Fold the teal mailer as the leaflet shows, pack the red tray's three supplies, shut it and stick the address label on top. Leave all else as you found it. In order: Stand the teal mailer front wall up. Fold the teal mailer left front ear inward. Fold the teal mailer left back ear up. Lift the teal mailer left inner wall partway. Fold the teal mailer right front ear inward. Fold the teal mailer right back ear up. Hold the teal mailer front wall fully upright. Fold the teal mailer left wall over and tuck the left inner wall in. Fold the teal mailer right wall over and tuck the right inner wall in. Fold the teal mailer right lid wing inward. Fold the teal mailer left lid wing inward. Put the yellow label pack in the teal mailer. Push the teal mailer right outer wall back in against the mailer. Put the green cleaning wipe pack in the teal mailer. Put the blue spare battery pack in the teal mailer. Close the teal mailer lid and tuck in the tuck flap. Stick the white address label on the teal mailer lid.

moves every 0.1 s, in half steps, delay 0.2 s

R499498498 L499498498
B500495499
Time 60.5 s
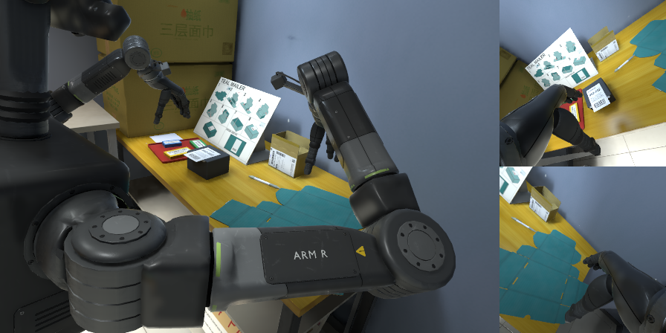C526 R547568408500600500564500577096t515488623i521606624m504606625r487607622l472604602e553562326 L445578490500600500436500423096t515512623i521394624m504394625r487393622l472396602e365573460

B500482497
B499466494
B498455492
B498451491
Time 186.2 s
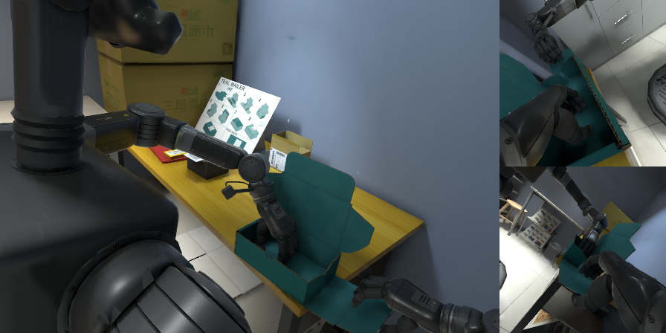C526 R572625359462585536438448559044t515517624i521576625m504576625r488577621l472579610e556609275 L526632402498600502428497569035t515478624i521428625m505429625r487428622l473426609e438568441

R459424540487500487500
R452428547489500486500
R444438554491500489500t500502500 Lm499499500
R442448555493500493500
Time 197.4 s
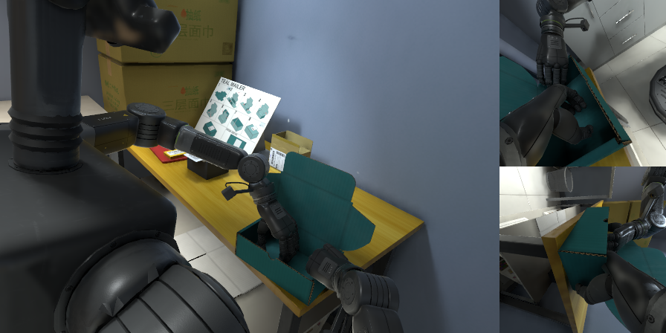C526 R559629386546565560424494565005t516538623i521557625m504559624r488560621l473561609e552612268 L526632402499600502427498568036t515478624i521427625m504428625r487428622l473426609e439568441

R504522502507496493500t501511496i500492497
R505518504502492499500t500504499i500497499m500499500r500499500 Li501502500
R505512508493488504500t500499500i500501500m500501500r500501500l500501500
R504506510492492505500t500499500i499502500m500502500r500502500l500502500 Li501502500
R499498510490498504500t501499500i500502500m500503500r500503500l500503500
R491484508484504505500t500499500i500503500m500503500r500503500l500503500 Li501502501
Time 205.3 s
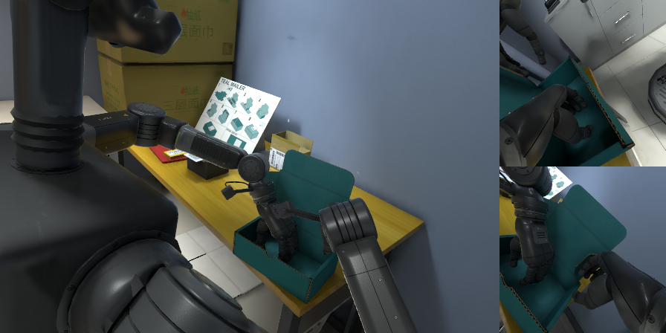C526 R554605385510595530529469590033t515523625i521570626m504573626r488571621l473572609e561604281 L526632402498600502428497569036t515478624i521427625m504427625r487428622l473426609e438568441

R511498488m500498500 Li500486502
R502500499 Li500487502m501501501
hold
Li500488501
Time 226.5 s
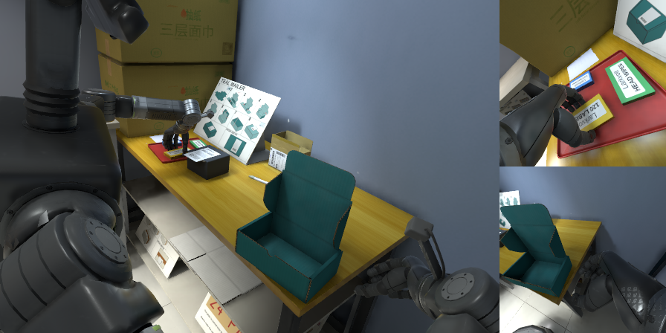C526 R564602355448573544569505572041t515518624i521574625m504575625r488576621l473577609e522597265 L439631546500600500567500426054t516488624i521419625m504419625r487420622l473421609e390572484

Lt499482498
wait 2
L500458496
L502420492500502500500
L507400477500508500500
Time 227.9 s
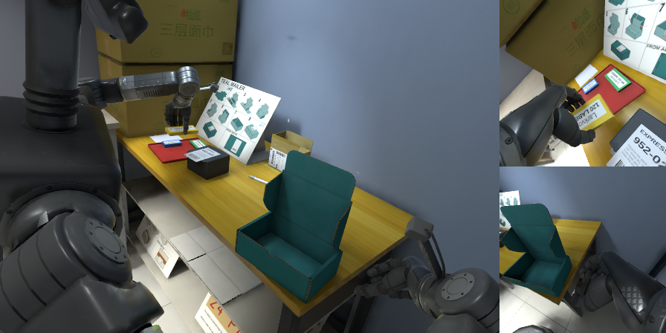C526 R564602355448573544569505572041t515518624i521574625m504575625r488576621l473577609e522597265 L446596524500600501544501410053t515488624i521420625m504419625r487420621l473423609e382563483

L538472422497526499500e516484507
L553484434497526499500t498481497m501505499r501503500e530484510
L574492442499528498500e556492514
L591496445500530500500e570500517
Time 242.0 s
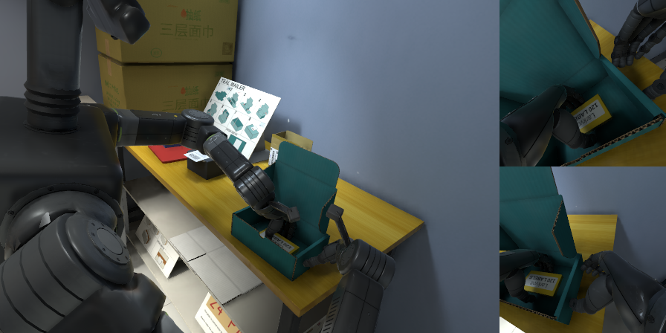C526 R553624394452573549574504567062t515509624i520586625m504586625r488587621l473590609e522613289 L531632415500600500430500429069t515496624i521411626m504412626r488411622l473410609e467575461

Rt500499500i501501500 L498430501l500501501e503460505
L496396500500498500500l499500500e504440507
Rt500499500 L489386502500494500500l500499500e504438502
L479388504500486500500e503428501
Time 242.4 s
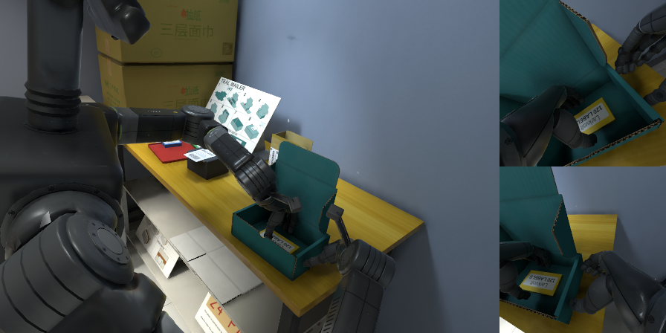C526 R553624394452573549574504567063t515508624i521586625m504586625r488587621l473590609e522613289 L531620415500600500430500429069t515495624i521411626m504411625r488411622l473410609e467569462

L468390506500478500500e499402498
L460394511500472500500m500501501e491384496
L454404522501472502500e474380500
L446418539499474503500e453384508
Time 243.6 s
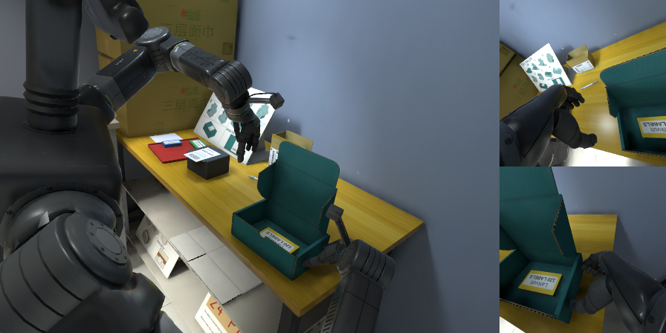C526 R553624394452573549574504567064t515508624i521587625m504586625r488587621l473590609e522613289 L503581446500600499468500405069t515496624i521411626m504412626r488411622l473410609e436527475

L461510607502480499500e431528529
L464510608502480499500e434524523
L466510604503480501500
Ri501500499 L467512606501480502500
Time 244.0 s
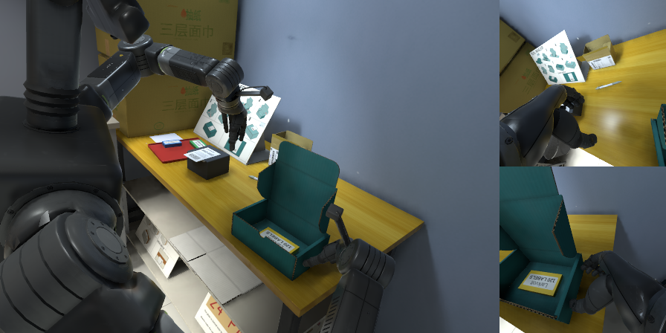C526 R553624395452573549574504567064t515508624i520587626m504586625r488587621l473590609e522613289 L496583466500600500481500402069t515496624i521411626m504412626r488411622l473410609e424532480

L470512606500480500500
Ri501500500 L472514610500480500500
L475514610502480499500e471520506
L478512608503480501500e483512503
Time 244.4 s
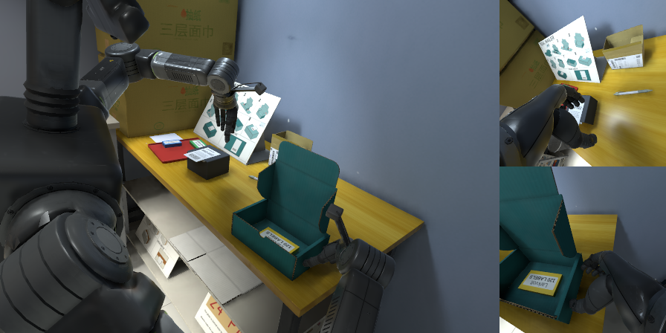C526 R553624395452573548574504567064t515508624i521587625m504586625r488587621l473590609e522613289 L490586488500600499495499400069t515496624i521411626m504412626r488411622l473410609e413538484

L480512607503480501500
L481514609502480499500
L483516608502480499500
L478516604502480499500
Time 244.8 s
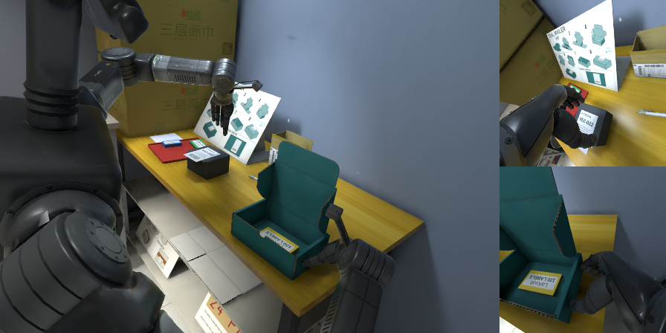C526 R553624395452573549574504567064t515508624i521587625m504586625r488587621l473590609e522613289 L486589512499600499509499400069t515496624i521411626m504412626r488411622l473410609e409542485

L473516600502480499500
L467518594502480499500
L461520588503480501500
L456520584503480501500e512506500
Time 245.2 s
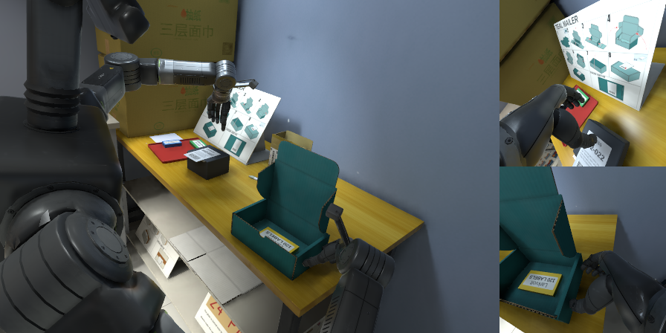C526 R553624395452573548574504567064t515508624i521587626m504586625r488587621l473590609e522613289 L481593534500600499523499403069t515496624i521411626m504412626r488411622l473410609e410545486

Ri499500500 L452522582502480499500
L448522580502480499500
L447526581502480499500
L448524580502480499500
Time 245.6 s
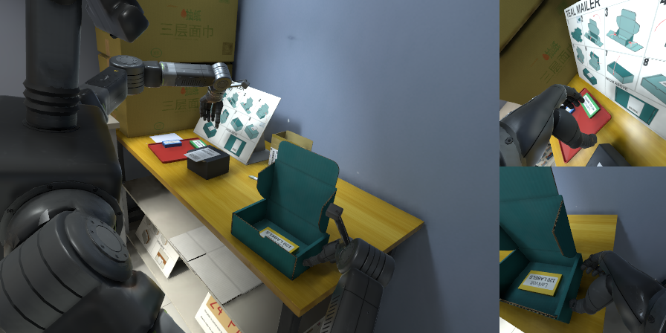C526 R553624395452573548574504567064t515508624i521587625m504586625r488587621l473590609e522612289 L469599554500600499539499408069t515496624i521411626m504412626r488411622l473410609e413548486

Ri501500500 L445524577503480501500
L456516558503484501500
L478506528
hold
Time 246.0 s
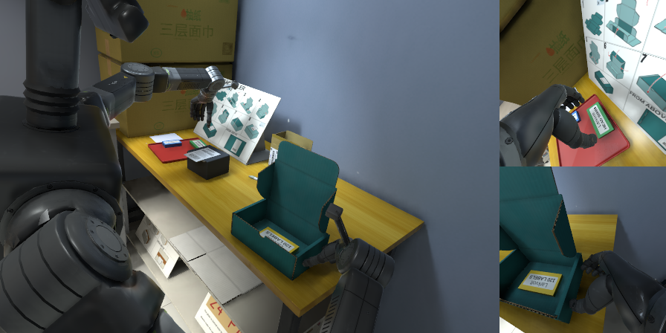C526 R553624395452573548574505567064t515508624i521587626m504586625r488587621l473590609e522613289 L459604569499600499550499413069t515495624i521411626m504412626r488411622l473410609e419552486

hold
hold
hold
hold
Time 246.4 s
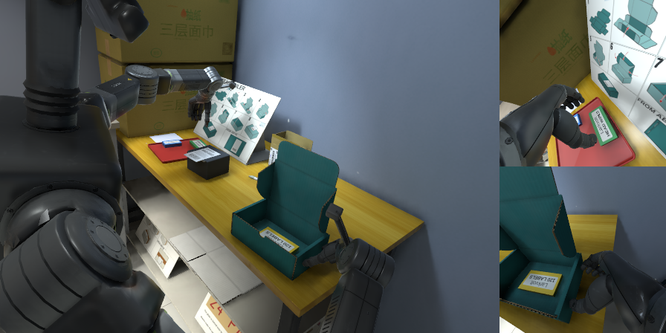C526 R553624395452573548574504567064t515508624i521587626m504586625r488587621l473590609e522612289 L458605571500600500552500414069t515495624i521411626m504412626r488411622l473410609e422553486

L501496494
L503496493
hold
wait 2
Li500499499
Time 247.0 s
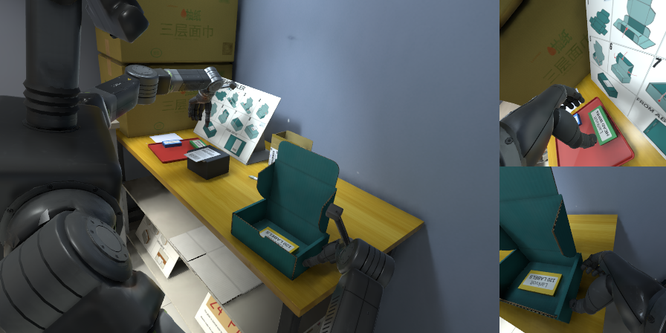C526 R553624395452573548574504567064t515508624i521587626m504586625r488587621l473590609e522612289 L458605570500600500552500414069t515495624i521411626m504412626r488411622l473410609e422553486

Lt500508500i500490498m500494499r500498500
Lt499522496i500475492m500481495r500488498l499494498
Lt499532489i500468487m500469489r500479495l498482491
Lt501530484i500471485m500471488r500469488l498475485
Lt500519486i500483489m500477488r500471485l497473479
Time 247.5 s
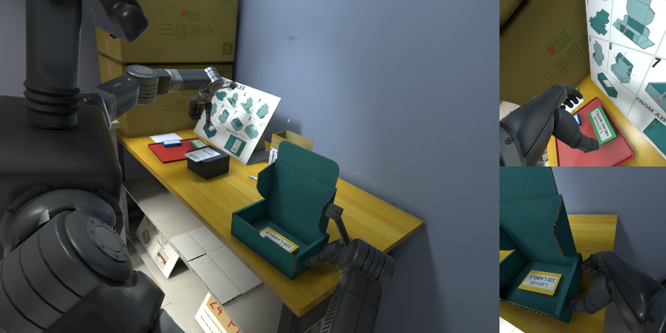C526 R553624395452573548574504567064t515508624i521587626m504586625r488587621l473590609e522612289 L458605570500600500552500414096t515517621i521388618m504393621r488399620l472403606e422553486

Lm500488492l498483484
Lr500491494
Lt501501498l499496495
Ri499500500 L499508498t501495505i500504504m500505505r500505504l502506506
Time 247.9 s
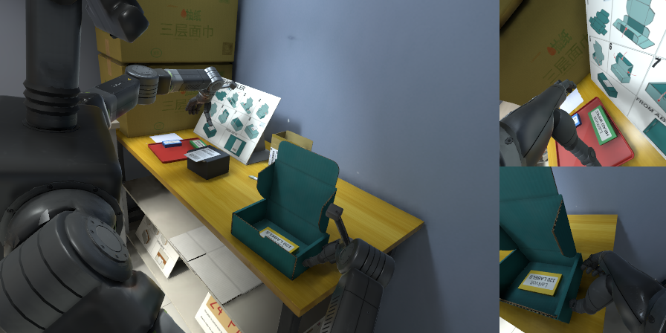C526 R553624395452573548574504567064t515508624i521587625m504586625r488587621l473590609e522612289 L458605570500600500552500414096t515536607i521371607m504370609r488370605l470378587e422553486

L497534502t500489509i500510508m500511509r500512509l502511511
L496560505t500489509i500512510m500512510r500513510l502510510
L498570504t500491506i500512509m500511508r500511508
Ri501500500 L498572501t500494504i500505504m500505504r500505503e517532497
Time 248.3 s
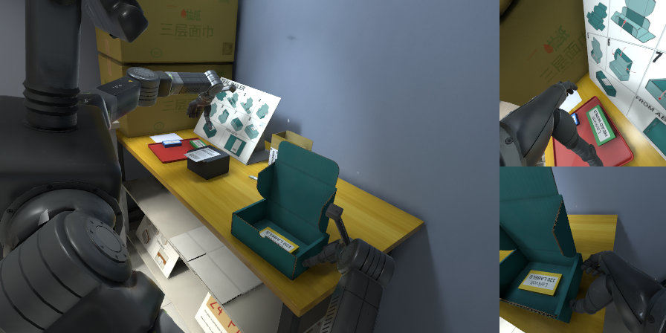C526 R553624395452573548574504567064t515508624i520587625m504586625r488587621l473590609e522612289 L458610571500600500552500414096t515529613i521377613m504378615r488378612l472386595e423555486

L499570498t500496502i500504502m500504502r500503502e516530495
L499564498t500500501i500503501
L498548497t500503498i500505502m500503501
L498528497i500501500m500501500
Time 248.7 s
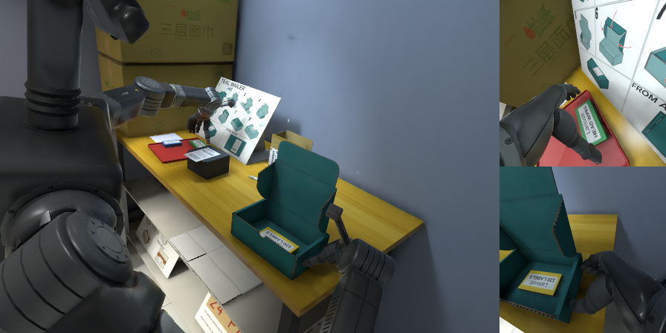C526 R553624395452573548574505567064t515508624i521587625m504586625r488587621l473590609e522613289 L458625572500600500551500414096t515520618i521386619m504386621r488385617l472389597e426562485

Lt500498501i500499500
Lt500492503i500501500m500501500
Lt500498501i500499500m500499500
Lt500498500i500501500m500500501
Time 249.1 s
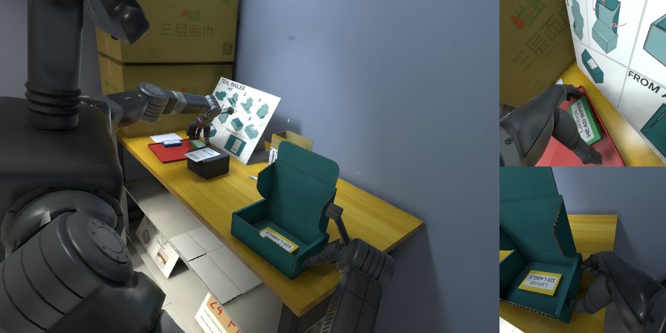C526 R553624395452573548574504567064t515508624i521587625m504586625r488587621l473590609e522613289 L458631572500600500551500414096t515520619i521388620m504387621r488386617l472389597e428566485

Lt500502500i500498500m500499500
Lt500501500
hold
hold
L498496497
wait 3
Lt500495503i500508504m500504503r500505503l500504503
Lm500505503
Lt500494503i500508504m500505503r500505503l500504503
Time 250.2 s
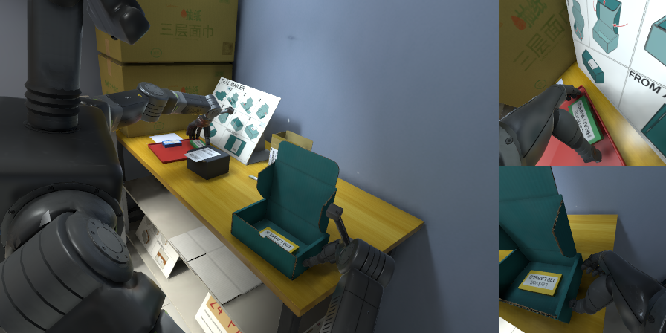C526 R553624395452573548574504567064t515508624i521587625m504586625r488587621l473590609e522613289 L458631572500600500552500414096t515520619i521387620m504387621r488386617l472389597e428566485

Lt500494503i500506502m500506502r500506502l500506504
Lt500494502m500506501r500506501l500506504
Lt500495502i500504501m500505501r500505500
Lt500498501i500502501m500505500r500505500l500503502
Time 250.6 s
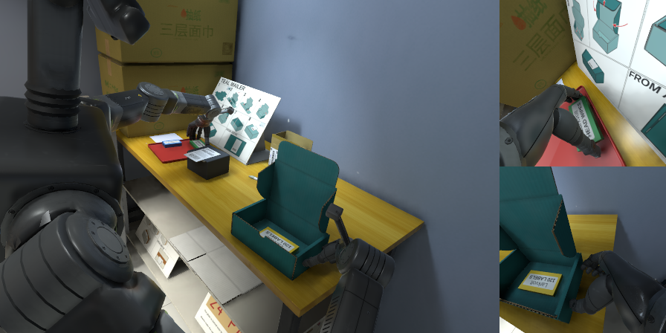C526 R553624395452573548574504567064t515508624i521587625m504586625r488587621l473590609e522613289 L458631572500600500552500414096t515513623i521396625m504393625r488392621l472394601e428566485

Lm500505500r500505500l500503501
Lm500500499r500506500l500503502
Lt500492502i500504501m500499500r500501500l500502501
Lt500484504i500507502m500501501r500501500
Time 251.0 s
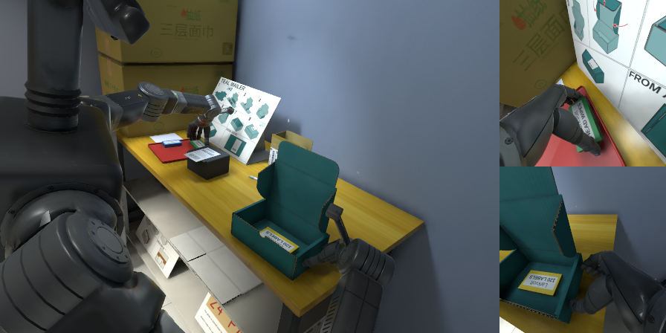C526 R553624395452573548574504567064t515508624i521587625m504586625r488587621l473590609e522613289 L458631572500600500552500414096t515512623i521397625m504399625r488399621l472401605e428566485

Lt500478504i500509502m500504501r500503501
Lt500480504i500510502
Li500511502m500505500
hold
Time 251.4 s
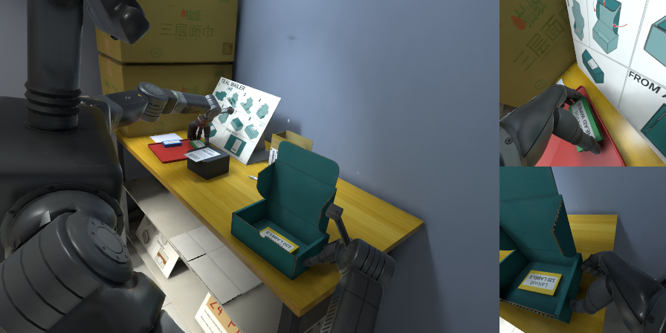C526 R553624395452573548574504567064t515508624i521587625m504586625r488587621l473590609e522613289 L458631572500600500551500414096t515510624i521398625m504398626r488399621l473403606e428566485

hold
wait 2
L500458496
L501422494502502499500
L505408482502508499500
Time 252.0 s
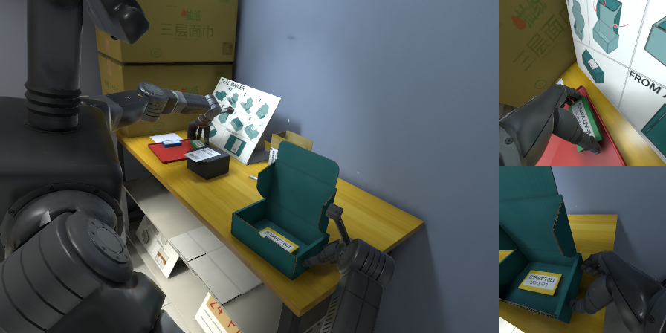C526 R553624395452573548574505567064t515508624i521587625m504586625r488587621l473590609e522613289 L458630572500600499552500414095t515509624i521399625m504399625r488400621l473403606e427564485

L512416466500516500500t498481503
L524428447500528500500e432454505
L530440434500536500500
L534446427500538500500
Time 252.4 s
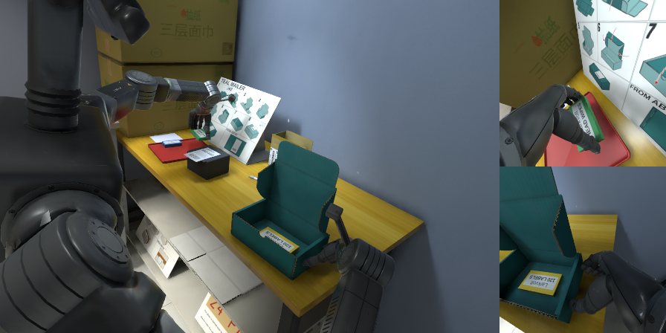C526 R553624395452573548574504567064t515508624i521587625m504586625r488587621l473590609e522613289 L459615569500600500547500412095t515509624i521399625m504399625r488400621l473403606e418557486

L535444424497538499500
L536444423497540499500
L535446424498540501500
L535448424500540500500
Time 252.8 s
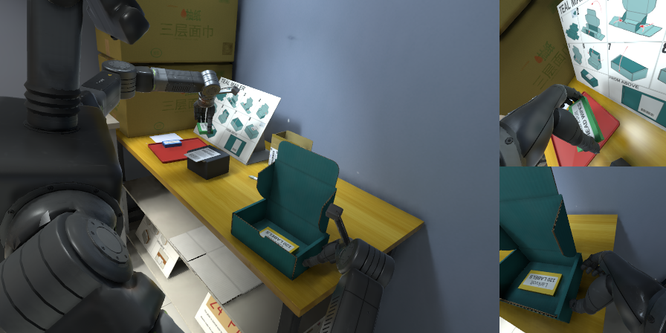C526 R553624395452573548574504567064t515508624i521587625m504586625r488587621l473590609e522613289 L466604555500600501522501402095t514509624i521399625m504399625r488399621l473403606e404551486

L534452419499540498500e475492494
L535458417497540499500e478490495
L534462415498540501500e483492496
L533466413500540500500e486496497
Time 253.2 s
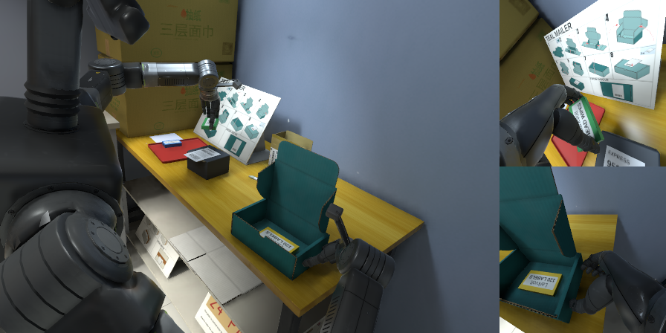C526 R553624395452573548574505567064t515508624i521587625m504586625r488587621l473590609e522613289 L473594539500600501494501400095t514509624i521399625m504399625r488399621l473403606e397550486

L532468412500540500500
L531470410497538499500
L531472410497538499500
L531474410500540500500
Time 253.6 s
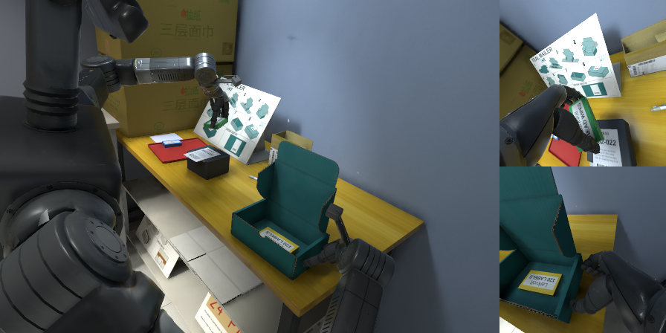C526 R553624395452573548574505567064t515508624i521587625m504586625r488587621l473590609e522613289 L480587522500600501466501406095t514509624i521399625m504399625r488399621l473403606e394549485

L532474409500540500500
L530474408500540500500e511484498
L529478406498540501500
L526480406497540499500
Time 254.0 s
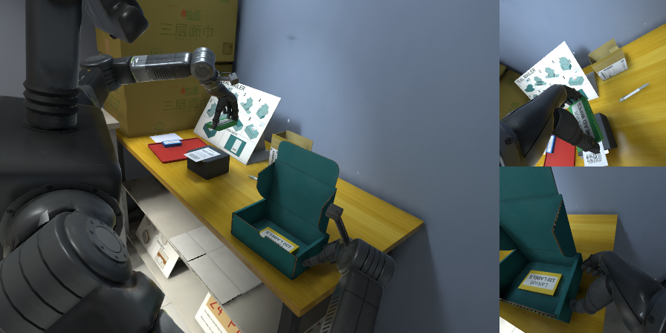C526 R553624395452573548574505567064t515508624i521587625m504586625r488587621l473590609e522613289 L487582504500600501441500419095t514509624i521399625m504399625r488399621l473403606e394548485

L524482407499538498500
L521484406500538500500t500482503
L522486403500540500500
L520488405500540500500e522478498
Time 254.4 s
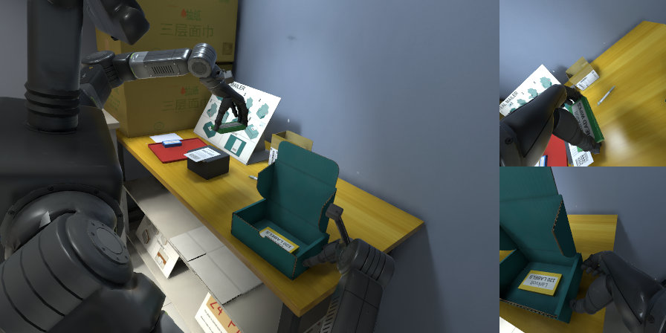C526 R553624395452573548574504567064t515508624i521587625m504586625r488587621l473590609e522613289 L493578485500600500421500439095t514509624i521399625m504399625r488399621l473403606e396545485

L518490404499540498500
L518490404497538499500
L518494404498538501500
L519494403500540500500
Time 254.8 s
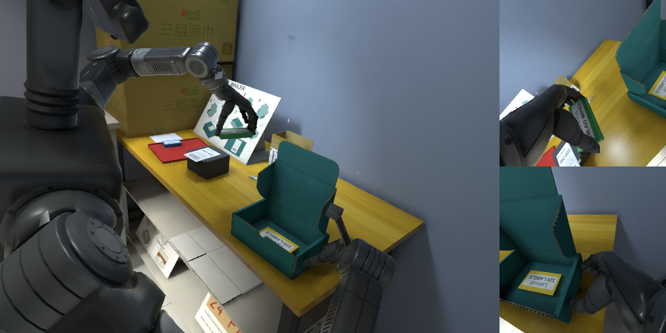C526 R553624395452573548574504567064t515508624i521587625m504586625r488587621l473590609e522613289 L497576465500600501407500464095t515509624i521399625m504399625r488399621l473403606e401542484

L520494405500540500500e543476494
L525498409500540500500
L530504413499540498500
L539512419497538499500
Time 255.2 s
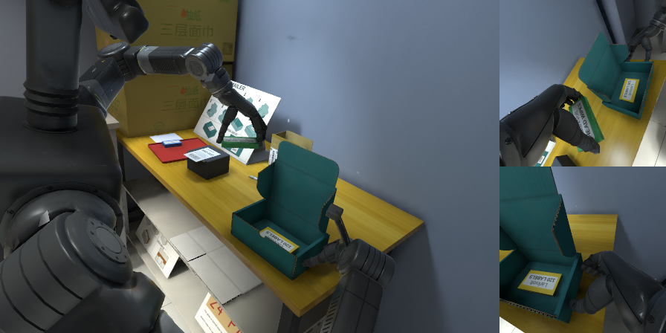C526 R553624395452573548574505567064t515508624i521587625m504586625r488587621l473590609e522613289 L502575443500600501400500494095t515509624i521399625m504399625r488399621l473403606e412536483

L544518423498538501500
L548524425500538500500e575494484
L550530429499538498500
L552542439499530498500
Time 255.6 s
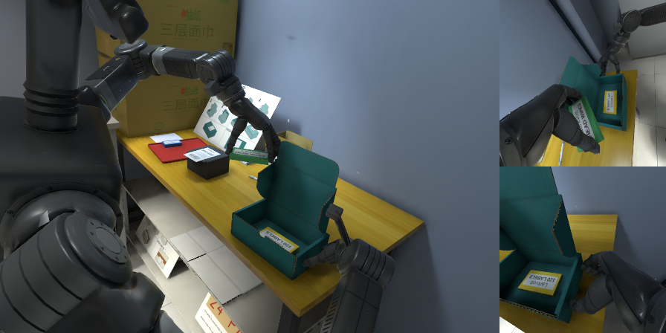C526 R553624395452573548574504567064t515508624i521587625m504586625r488587621l473590609e522613289 L510579427499600500403499522095t515509624i521399625m504399625r488399621l473403606e427535481

L552556448499520498500
L551568461499512498500
L547578473500506500500e558532483
L536586489e542532488
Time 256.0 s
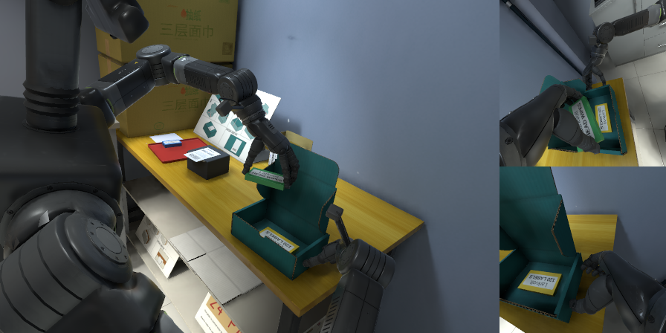C526 R553624394452573548574504567064t515508624i521587625m504586625r488587621l473590609e522613289 L520587416500600500408500540095t515509624i521399625m504399625r488399621l473403606e439538478

L523582502501500497500
L509552506
L500520504
hold
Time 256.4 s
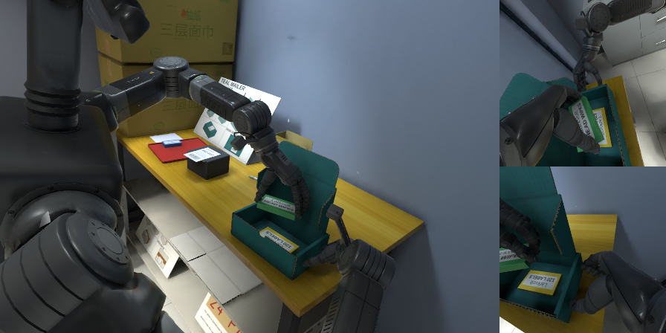C526 R553624394452573549574504567064t515508624i521587625m504586625r488587621l473590609e522613289 L528606413499600500410500543095t515509624i521399625m504399625r488399621l473403606e448546475

L497498499500500500500
hold
hold
hold
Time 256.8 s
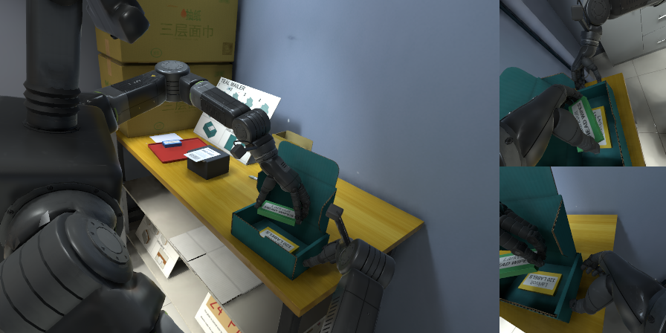C526 R553624394452573549574504567064t515508624i521587625m504586625r488587621l473590609e522613289 L528607413500600500410500543095t515509624i521399625m504399625r488399621l473403606e448546475

hold
L497498502
hold
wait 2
L499534498
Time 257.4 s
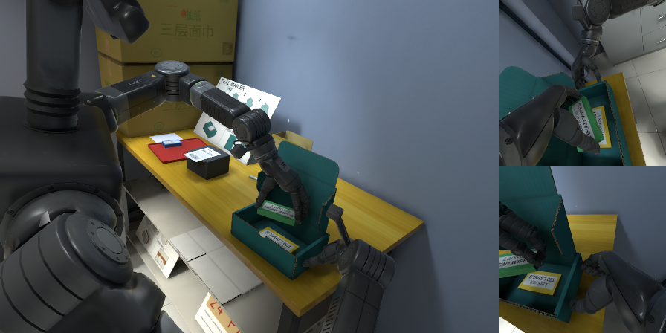C526 R553624394452573549574504567064t515508624i521587625m504586625r488587621l473590609e522613289 L528607413500600500410500543095t515509624i521399625m504399625r488399621l473403606e448546475

L499572498
L497588499
L497578499e512538497
L497560499
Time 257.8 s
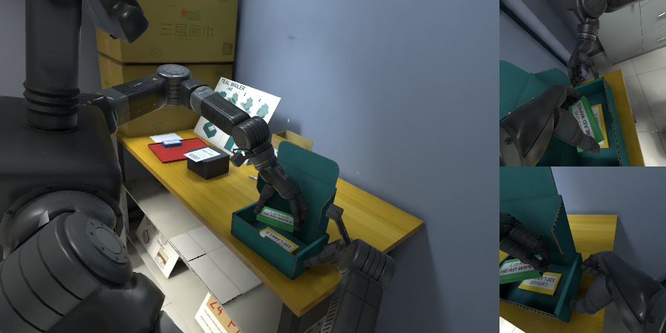C526 R553624394452573549574504567064t515508624i521587625m504586625r488587621l473590609e522613289 L528614413500600500410500543095t515509624i521399625m504399625r488399621l473403606e449550476

L497538499
L497516499
hold
L499498498
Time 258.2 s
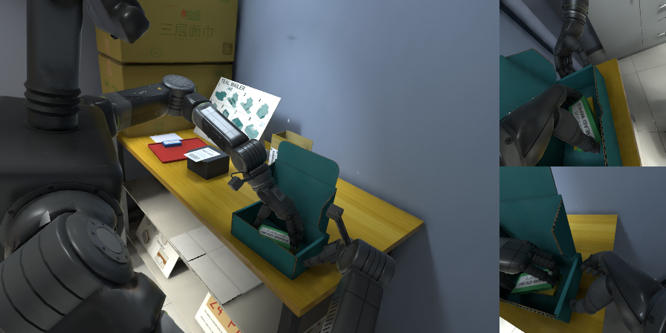C526 R553624394452573549574504567064t515508624i521587625m504586625r488587621l473590609e522613289 L528627413500600500410500543095t515509624i521399625m504399625r488399621l473403606e451557475

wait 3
Lt501487503i499507501m500503500r501503501
Lt500496501i500502500m500501500r500501500
Lt500501500i500499500m500499500r500499500
Li500498500m500498500r500498500l500499499
Lt500501500i500498500m500498500r500498500l500498499
Lt500501500m500497500r500497500l500497499
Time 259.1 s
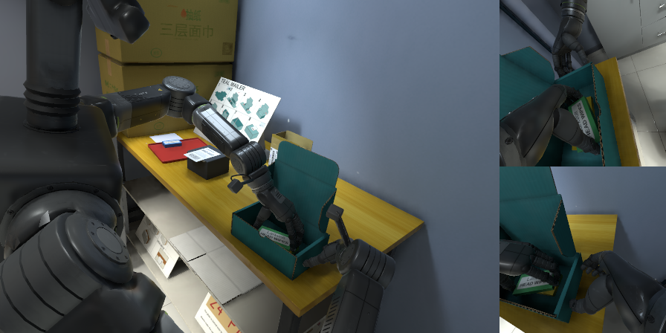C526 R553624394452573549574504567064t515508624i521587625m504586625r488587621l473590609e522613289 L528628413500600500410500543096t515512623i521398625m504398625r488398621l473403606e451557475

Lt500504498i500496498m500495499r500493499l500494497
Li500496498m500495499
Lt500502499m500496499r500496499l500496497
Ll499496498
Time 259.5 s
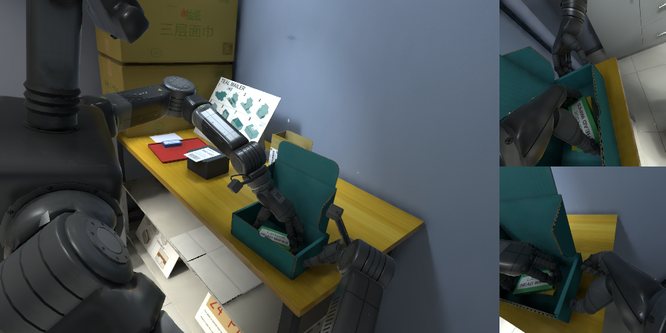C526 R553624394452573549574504567064t515508624i521587625m504586625r488587621l473590609e522613289 L528628413500600500410500543096t515513623i521396625m504395625r488394621l473399604e451557475

Ll499496498
Ll499498498
L498490501l500498498
L498452501l500499499
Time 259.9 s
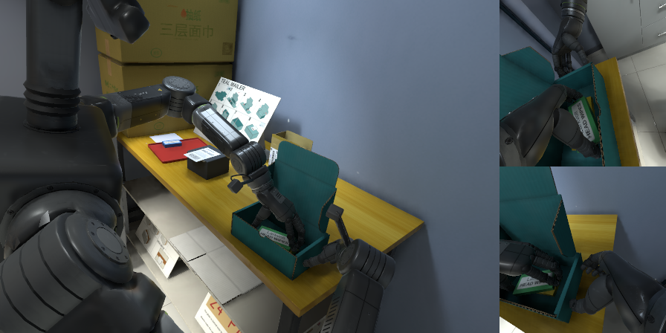C526 R553624394452573549574504567064t515508624i521587625m504586625r488587621l473590609e522613289 L528628413500600500410500543096t515515622i520396625m504391624r488390620l472395602e451557475

L497410499
L491386501e482438502
L483386503500498500500e476440503
L474384507500496500500e465444508
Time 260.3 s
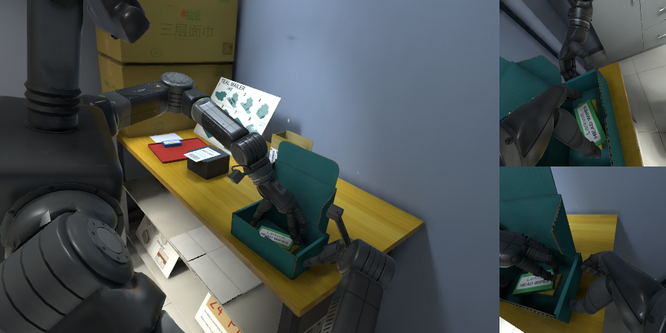C526 R553624395452573549574504567064t515508624i521587625m504586625r488587621l473590609e522613289 L528619413500600500409500542096t515515622i520396625m504391624r488390620l472393600e450553476

Re503498498 L463390512501494502500e456450509
L452400525501492502500e445456513
L445412540500486500500e432468516
L437432558498480501500e418484523
